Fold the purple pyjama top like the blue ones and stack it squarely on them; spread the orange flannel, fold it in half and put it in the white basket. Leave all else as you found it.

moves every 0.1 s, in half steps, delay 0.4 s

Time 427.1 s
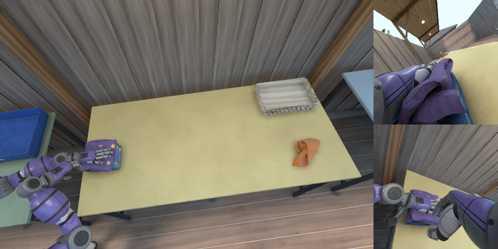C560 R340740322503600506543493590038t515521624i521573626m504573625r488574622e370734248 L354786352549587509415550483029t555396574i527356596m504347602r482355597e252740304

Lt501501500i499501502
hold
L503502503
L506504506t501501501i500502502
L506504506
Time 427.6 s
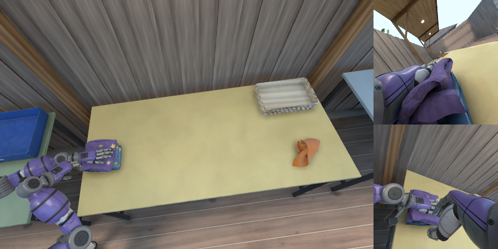C560 R340740322503600506543493590038t515521624i521573626m504573625r488574622e370734248 L354786353548587510415549483029t555396574i527356596m504347602r482355597e252740305

L507502504500498500500
L508502506
L507504507t499500500
L507504507t499499500
L507502507
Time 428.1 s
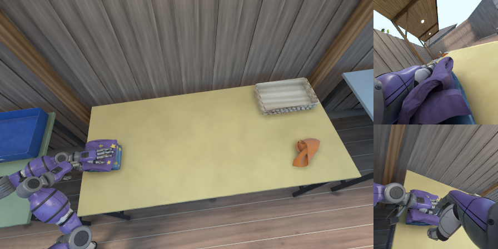C560 R339740322503600506543493590038t515521624i521573626m504573625r488574622e370734248 L355786353549587510415550483030t556397574i527357597m504347602r482355597e253740305

L507502507
L508502506
L508502506500498500500t498499501
L506502506t499500501i499500500
L504502504t500500501i499500500
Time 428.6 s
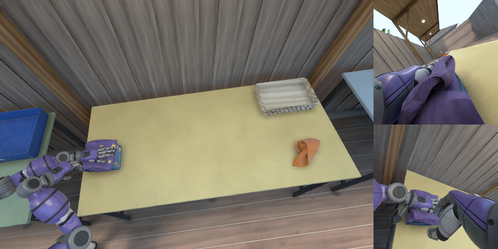C560 R339740322503600506543493590038t515521624i521573626m504573625r488574622e370734248 L357786355549587510415550482030t557396574i527357597m504347602r482355597e256739304

Lt498499500i500500499
hold
Lt497499500i501500500
Lt499500501
Lt498500501
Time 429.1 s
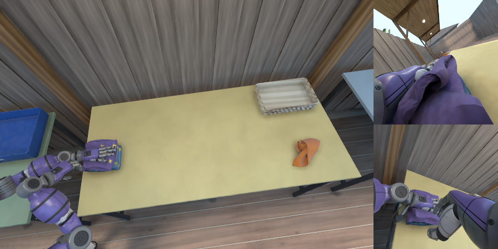C560 R339740322503600506543493590038t515521624i521573626m504573625r488574622e370734248 L358786356549587510415550482030t557397575i526357597m504347602r482355597e258739304

Lt497500501
hold
Lt497499500
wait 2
Li500501501
hold
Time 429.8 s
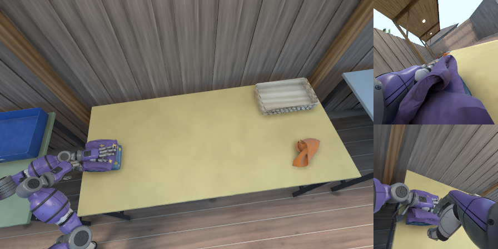C560 R340740322503600506543493590038t515521624i521573626m504573625r488574622e370734248 L358786356549587510415550482030t555396575i527356596m504347602r482355597e258739304

L500502500500498503500
L500506500
L501508501t499500501
L501512501499500501500i499500501
L501512501
hold
L500508500500500503500i500501501
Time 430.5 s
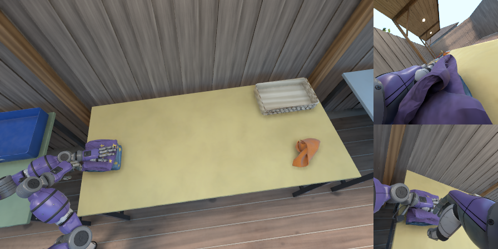C560 R339740322503600506543493590038t515521624i521573626m504573625r488574622e370734248 L358786356548587511415549481029t555396574i527357597m504347602r482355597e258739305

Li500502502
hold
Lt498500501
L500504500
L501494501
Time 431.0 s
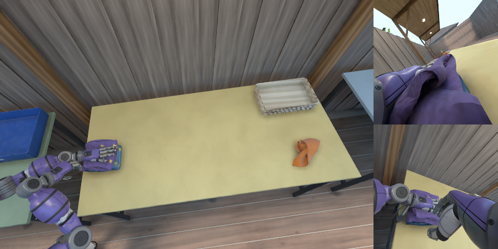C560 R339740322503600506543493590038t515521624i521573626m504573625r488574622e370734248 L358787356548587510415549481030t556396574i526356596m504347602r482355597e259739304

L500486503500500500500t498500501i501501501
L500482500e487488512
L501480499
L500476500501500499500
L496470501500498500500i500499499
L482456504497494508500t501500500
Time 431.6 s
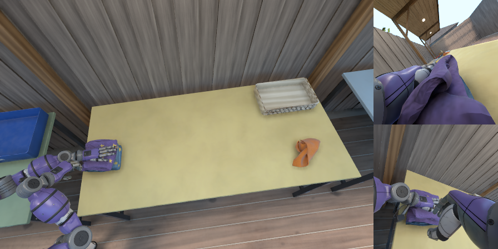C560 R340740322503600506543493590038t515521624i521573626m504573625r488574622e370734248 L358785356548587510415549481029t555396575i526357597m504347602r482355597e258739305

L470442504496492513500
L465438504495492515500
L466438502494492517500t501500499
R500500500 L467436504493490515500t501500499
L467438504493490515500
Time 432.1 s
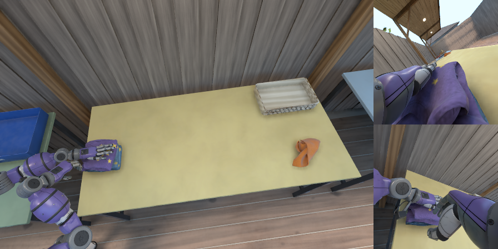C560 R340740322503600506543493590038t515521624i521573626m504573625r488574622e370734248 L357778356546588511414547480029t554396575i527357597m504347602r482355597e252733310

L467440504495490515500
L466438505494490517500
L464436512491488520500t499500500
L464438518490486521500
L464438518488486522500
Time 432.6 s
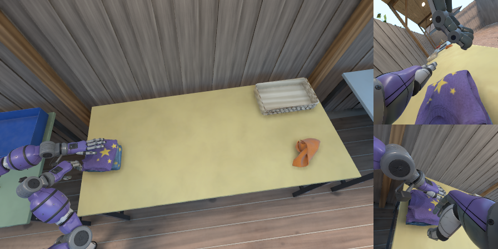C560 R340740322503600506543493590038t515521624i521573626m504573625r488574622e369734248 L347761357532594510411534470030t556396574i527356597m504347602r482355597e242721317

L461436520488486522500
L463438522488486522500
L470448518491488520500
L484472507494492511500
L496494501499498504500
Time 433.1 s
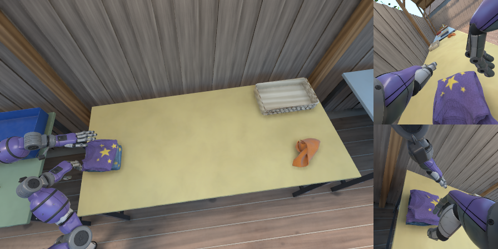C560 R339740322503600506543493590038t515521624i521573626m504573625r488574622e369734249 L337744361514599506411515458030t555396574i527356597m504347602r482355597e240711321

hold
hold
Lt502501501i500501501
Lt516514509i498508509m500504505r500501501
Lt523541526i496520518m500518515r502508509
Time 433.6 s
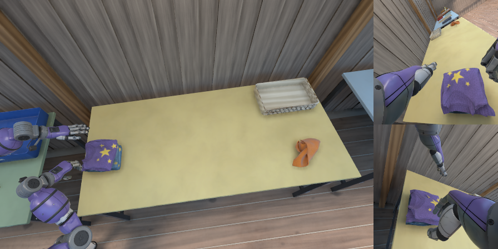C560 R340740322503600506543493590038t515521624i521573626m504573625r488574622e369734249 L330734364500600500414500449030t555396574i527356597m504347602r482355597e242703323

Lt507571542i495528522m500526518r503519516
Lt467590543i496528518m500538517r504526518
Lt445578526m500528510r504529516
Lt449550508i499511505m500518505r502520509
Lt475525498m500508502
Lt491510497
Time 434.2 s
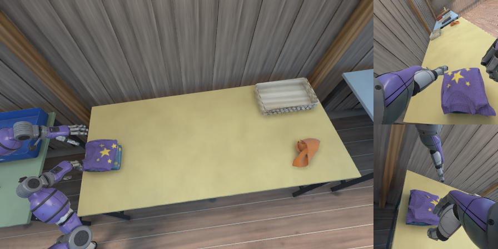C560 R339740322503600506543493590038t515521624i521573626m504573625r488574622e369734249 L330734364500600500414500450057t575446607i523379617m504368618r484368609e242703323

R507506499503498500500t500504500i500494499m500496500r500495500 Lt495504499m500502500
R524524499509490497500t500510500i500488499m500491500r500489500e536506465
R541538497514484495500t500511500i500487500m500489500r500487500
R547542497516482496500t500506500i500496500m500495500r500495500
R547544497516482496500t501510497i500495498m500497499r500496500 Lt499500500
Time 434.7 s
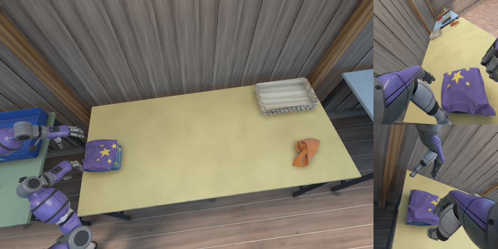C560 R339740322503600506543493590038t515521624i521573626m504573625r488574622e369734249 L330734364500600500414500450096t520511624i521394624m504393626r487392621e242703323

R548544498517482495500t500501500i500498500m500497500
R545542498517482495500t500502500m500496500
R538538499516484496500
R534536501516486499500t500509498i500495498m500498499
R534534501516486499500t500499501i500499500m500500501 L500500500
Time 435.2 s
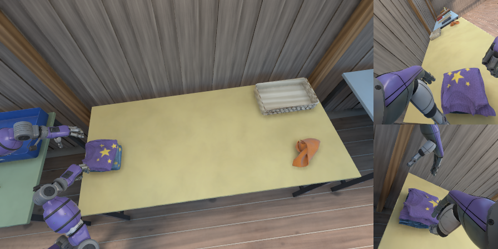C560 R349749322505598518530481593016t515532624i521562625m504564625r488563622e380737234 L330734364500600500414500450096t516513623i521394624m504394625r487393621e242703323

R534534501516486499500t500502499i500498499m500499500
R535534502516486499500t501508497i500495498m500497499
R535534502516486499500t500499501i500502501m500499500
R535536502516486499500
R528532503514488497500i500505502m500502501
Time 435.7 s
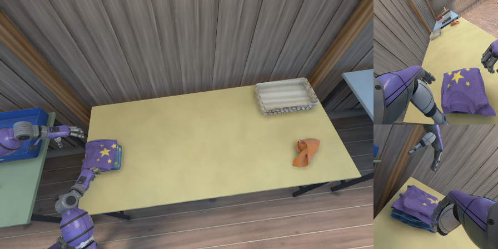C560 R360759323505594533515467593005t515538623i521557624m504560625r488561622e386740218 L330734364500600500414500450096t515513623i521394624m504394625r487393621e242703323

R515524507510492499500
R504518510506496500500t500499500
R501518513503498500500
R503518511503498500500
R501516513503496500500
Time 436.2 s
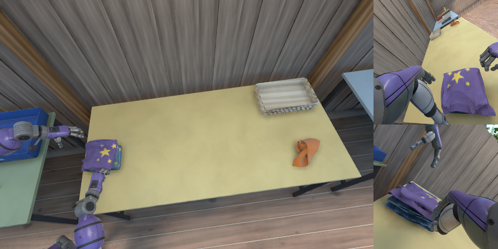C560 R369769324502588547502453588009t515535625i521559626m504559625r488561622e389739208 L330734364500600500414500450096t515513623i521394624m504394625r487393621e242703323

R501514510
hold
hold
R500500500
hold
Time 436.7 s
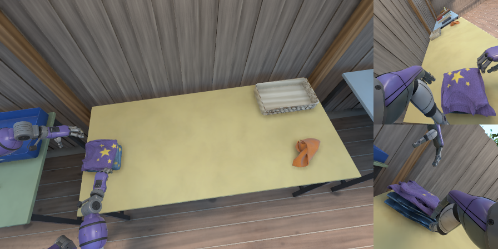C560 R369773327500587549500451587010t515534625i521560626m504560625r488561622e388740209 L330734364500600500414500450096t515513623i521394624m504394625r487393621e242703323

hold
R499502501
R497504503
R497506503
R497504503
R497502506
R498500510
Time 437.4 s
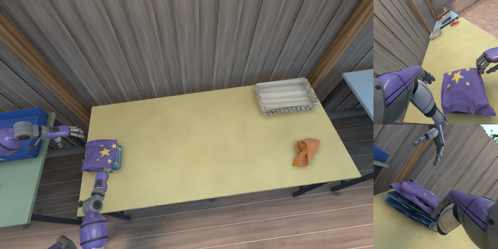C560 R369774328500587549499451587010t515534625i521560626m504560625r488561622e388741210 L330734364500600500414500450096t515513623i521394624m504394625r487393621e242703323

R498500510
R500500508
R501500510
R500498511
R498498510
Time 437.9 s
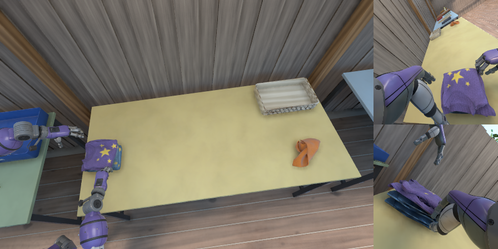C560 R369775329500587549499451587010t515534625i521560626m504560625r488561622e387741212 L330734364500600500414500450096t515513623i521394624m504394625r487393621e242703323

R497500508
hold
hold
hold
hold
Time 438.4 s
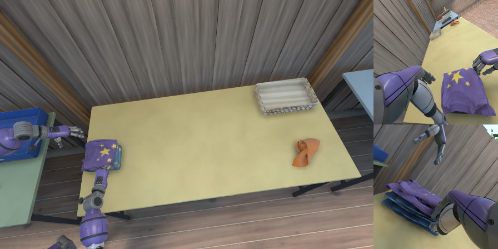C560 R369775332500587549499451587010t515534625i521560626m504560625r488561622e386741214 L330734364500600500414500450096t515513623i521394624m504394625r487393621e242703323

hold
R503498489t500496500i500504500m499504500r500503500
R503496477t500490500i500509500m499511500r500509500
R503494472t500485500i500514500m500515500r500512500e513494473
R502490473t500485500i500515500m500515500e516490476
R499474470494504500500r500510500
R496454465484508501500m500504500
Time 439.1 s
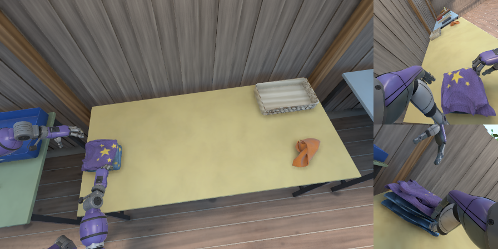C560 R369775331500587549499451587011t515534625i521560626m504560625r488561622e386741214 L330734364500600500414500450096t515513623i521394624m504394625r487393621e242703323

R496442462482508501500
R495446463482508501500
R498470477
R499488493
hold
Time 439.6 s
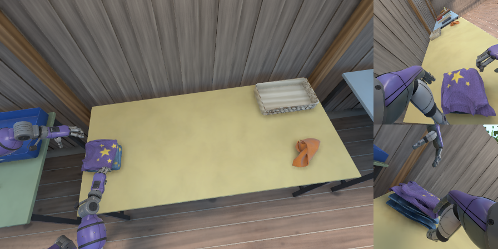C560 R369769323501589545502455589046t515516625i521578626m504578625r488577622e391738208 L330734364500600500414500450096t515513623i521394624m504394625r487393621e242703323

R499500501499500499500
hold
R500500500500500500500
R503498494499500501500 L499500496t500497501i500503501m500503500r500503500
R508490468493502501500 L486506471500508500500t500492501i500508501m500508500r500509500e472498497
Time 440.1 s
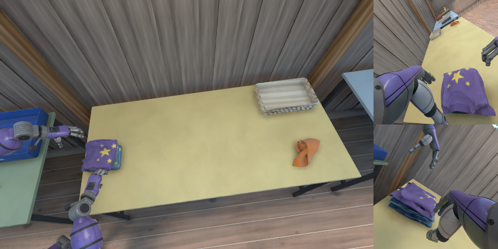C560 R368762318502593538506462592047t515516625i521578626m504578625r488578622e394734207 L330734364500600500414500450096t515513623i521394624m504394625r487393621e242703323

R514480439487504501500 L473512446500516500500t500489501i500511501m500512500r500512500
R518476424483506503500 L465514431500520500500t500489501i500513500m500512500r500512500
R520476420483506503500 L465516431500520500500t500488500i500511500m500512500r500512500
R520478423483504503500 L467516434497520500500t500488500i500512500m500512500r500512500
R520478423480504502500 L466516433497522500500t500489500i500512500m500512500r500512500
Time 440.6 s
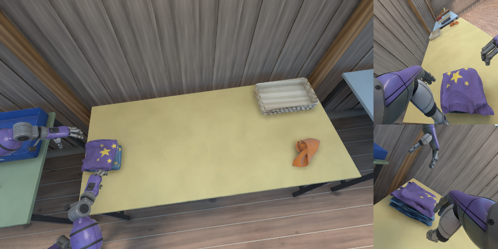C560 R369761315502594535506465593047t515516625i521578626m504578625r488578622e395733206 L329735362500600500412500452096t515510624i521398625m504397625r487396622e240703323

R518476424482506501500 L466516433500520500500i500501500m500506500r500505500
R518474421483506503500 L465516431500520500500t500491500i500504500r500506500
R518476421482506504500 L466516433499520501500t499500500m500502500r500502500
R520478423480506502500 L467514434499520501500t500497500i500505500m500504500r500503500e458492482
R521478424482504501500 L467516434499520501500t500493499i500504499
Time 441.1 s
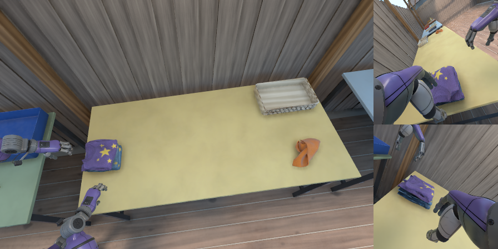C560 R374755294502598521511479597047t515516625i521578626m504578625r488578622e402722192 L319739343500600500405500469060t515491624i521417625m504416625r487416621e225705319

R518478430484504501500 L470514437497520500500t501480497i500510499m500506499
R511486456489504503500 L481510460t500499500i500501500m500501500
R505494485 Li500498501
hold
L501500501i500498500m500499500
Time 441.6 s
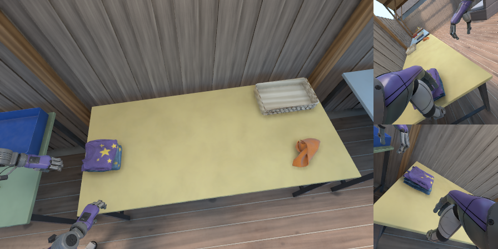C560 R379748272501600505517495598047t515516625i521578626m504578625r488578622e405705176 L310743325500600501401500487048t515485624i521422625m504422625r487421622e213705314

Lt500502500
hold
hold
B500499500
B501498501
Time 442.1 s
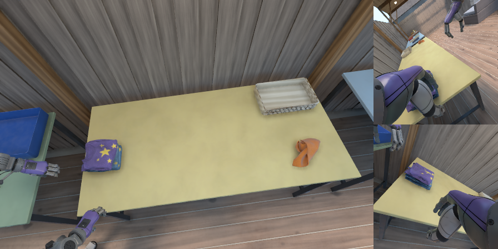C560 R380746266500600500519500598047t515516625i521578626m504578625r488578622e405699172 L308744320500600500400500492045t515483624i521423626m504423625r487421622e210704312

L500500500 B501497501
B501495501
B502494501
B503494502
B503493502
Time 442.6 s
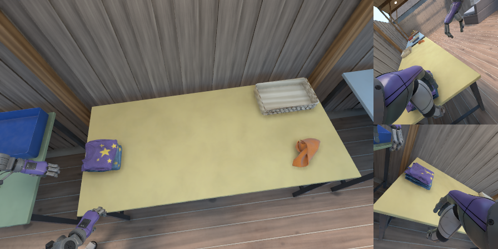C560 R380746266500600500518500598047t515516625i521578626m504578625r488578622e406699172 L308744320500600500400500492047t515484624i521423625m504423625r487421622e210704312

B503491502
B503490502
B503489503
B504488503
B504488504
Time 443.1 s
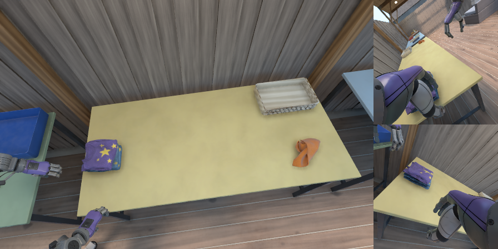C560 R384746266500600500518500598047t515516625i521578626m504578625r488578622e409699172 L311744320500600499400500491047t515484624i521423625m504423625r487421622e213704311

B504487504
B505485504
B506484504
B506483504
B506482504
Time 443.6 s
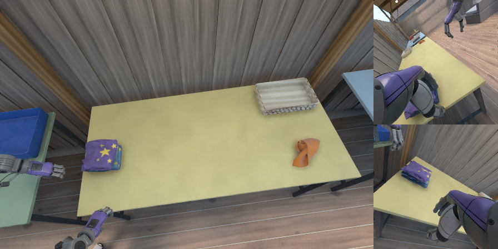C560 R390746266500600500517500599047t515516625i521578626m504578625r488578622e417699172 L316744318500600499401500490047t515484624i521423625m504423625r487421622e219704308

B506481505
B506481506
B507479506
B507478505
B507478505
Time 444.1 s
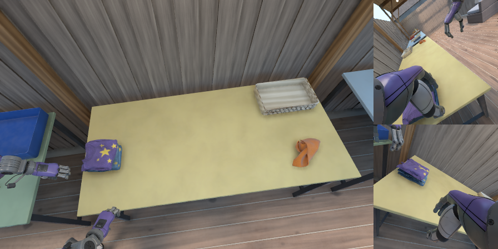C560 R398746265500600500515500599047t515516625i521578626m504578625r488578622e425699172 L324744317500600499401500489047t515484624i521423625m504423625r487421622e226704306

B508477506
B509475507
B509475507
B508474507
B509473507
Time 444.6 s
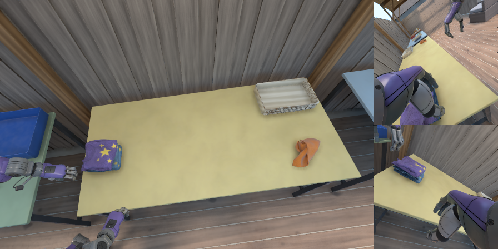C560 R410746265500600500513500599047t515516625i521578626m504578625r488578622e440699173 L334744315500600500401500486047t515484624i521423625m504423625r487421622e237704302

B509473507
B510471508
B510470508
B510469508
B510469508
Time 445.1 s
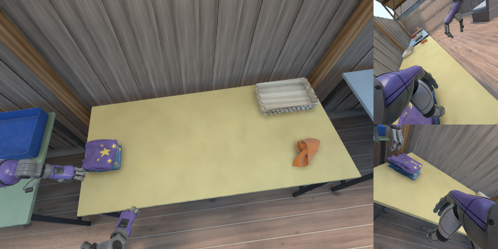C560 R422746265500600500510500599047t515516625i521578626m504578625r488578622e453699174 L345744314500600500401500484047t515484624i521423625m504423625r487421622e247704298

B511469508
B511468508
B511467509
B511467509
B512466509
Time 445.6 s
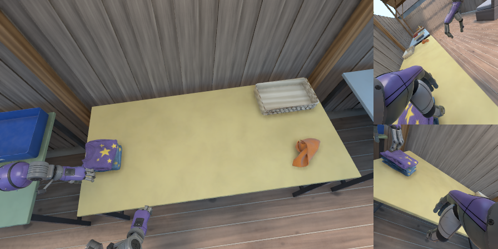C560 R439746266500600500507500600047t515516625i521578626m504578625r488578622e474699176 L360744312500600500402500481047t515484624i521423625m504423625r487421622e264704293

B512465509
B512465509
B512464509
B512464510
B512464510
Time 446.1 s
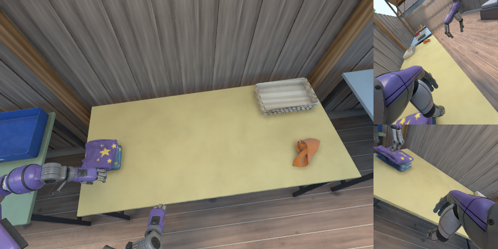C560 R456746268500600500504500600047t515516625i521578626m504578625r488578622e494699179 L376744311500600500403500477047t515484624i521423625m504423625r487421622e280704289

B513463510
B513461510
B513460510
B513461510
B514461510
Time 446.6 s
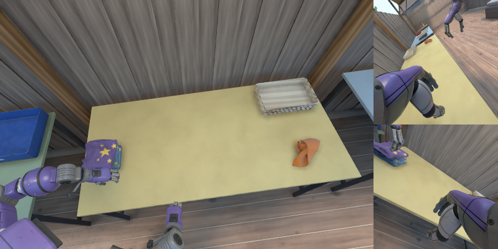C560 R472746270500600500500500600047t515516625i521578626m504578625r488578622e511699182 L390744310500600500403500474047t515484624i521423625m504423625r487421622e294704285

B514460511
B514460511
B513460511
B513460510
B514459511
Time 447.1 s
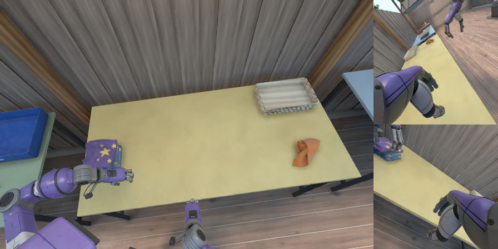C560 R491746273500600500497500600047t515516625i521578626m504578625r488578622e534699186 L408744310500600500404500470047t515484624i521423625m504423625r487421622e313704281

B514460511
B514458511
B514458511
B514458511
B515458511
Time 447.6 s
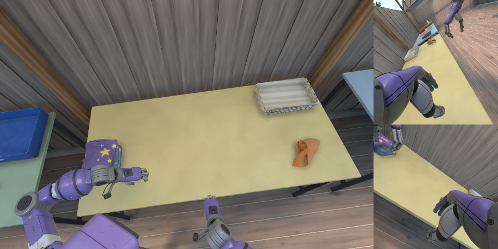C560 R511746277500600500492500600047t515516625i521578626m504578625r488578622e557699192 L427744310500600500406500467047t515484624i521423625m504423625r487421622e333704278

B514458511
B514458511
B514458511
B514458511
B514459511
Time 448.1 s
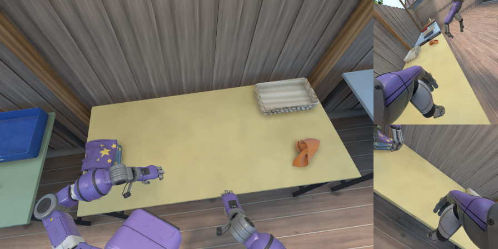C560 R534746282500600500488500599047t515516625i521578626m504578625r488578622e586699200 L448744312500600500407500462047t515484624i521423625m504423625r487421622e357704275

B515459511
B514459511
B514459511
B514458511
B514459510
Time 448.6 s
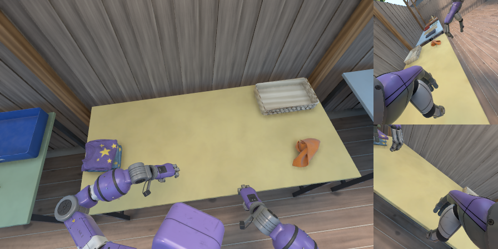C560 R554746288500600500484500599047t515516625i521578626m504578625r488578622e610699209 L467744314500600500409500458047t515484624i521423625m504423625r487421622e378704273

B514459511
B514460511
B514459511
B514459510
B513460510
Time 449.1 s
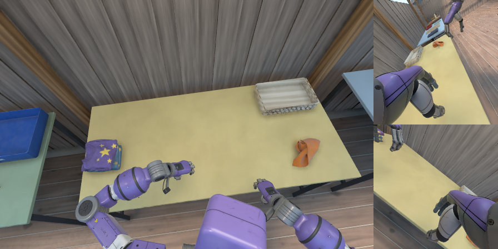C560 R572746294500600500480500598047t515516625i521578626m504578625r488578622e628699216 L484744317500600500411500455047t515484624i521423625m504423625r487421622e395704273

B513460511
B513460511
B514461510
B513462510
B513461510
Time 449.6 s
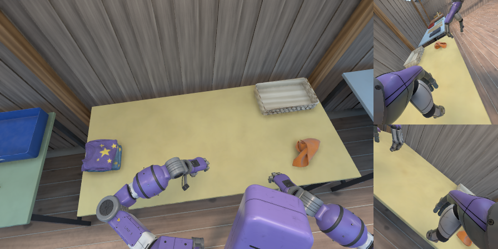C560 R591746301500600500476500597047t515516625i521578626m504578625r488578622e650699225 L502744320500600500413500452047t515484624i521423625m504423625r487421622e415704273

B513462510
B513463510
B512464510
B512464509
B512464509
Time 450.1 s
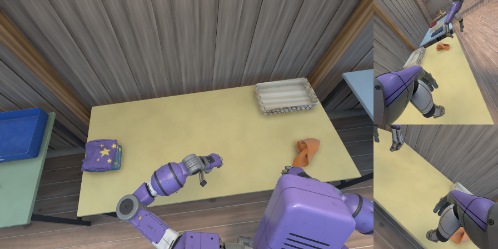C560 R609746308500600500473500596047t515516625i521578626m504578625r488578622e671699235 L519744324500600500414500448047t515484624i521423625m504423625r487421622e434704274

B512465509
B512466509
B511466509
B511467509
B511468509
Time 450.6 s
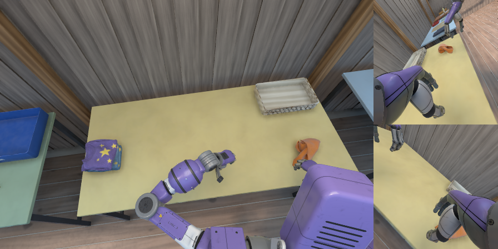C560 R625746316500600500469500595047t515516625i521578626m504578625r488578622e690699245 L536744329500600500416500445047t515484624i521423625m504423625r487421622e452704275

B511469508
B510470508
B510469508
B510470508
B510472507
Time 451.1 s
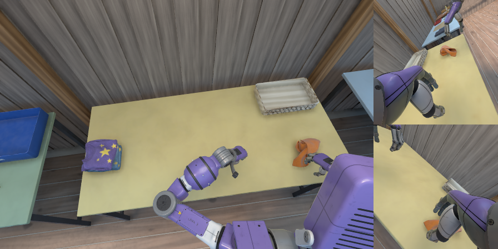C560 R640746324500600500466500594047t515516625i521578626m504578625r488578622e708699255 L550744333500600500418500442047t515484624i521423625m504423625r487421622e468704277

B509472507
B509473507
B509474507
B509475507
B508476507
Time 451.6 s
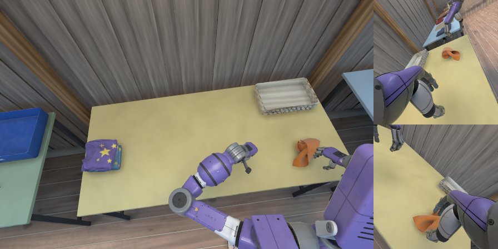C560 R653746331500600500463500593047t515516625i521578626m504578625r488578622e723699264 L563744338500600500420500440047t515484624i521423625m504423625r487421622e483704279

B508476506
B507477506
B507478506
B507480505
B507481505
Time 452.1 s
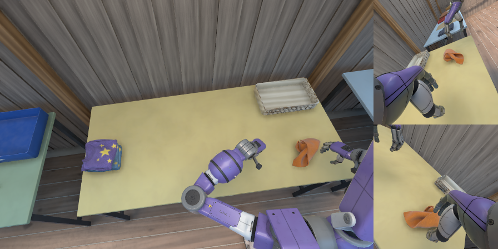C560 R664746337500600500461500592047t515516625i521578626m504578625r488578622e736699273 L573744342500600500422500438047t515484624i521423625m504423625r487421622e496704281

B506481505
B506482505
B506483504
B505484504
B505485504
